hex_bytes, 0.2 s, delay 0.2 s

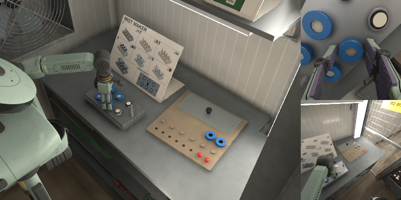R -201 1009 987, 0 100 0, -10 0 -99, 50. Camera 1074, 0 71 70, 100 0 0

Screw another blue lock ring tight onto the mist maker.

8008008007FF7FA2C9943
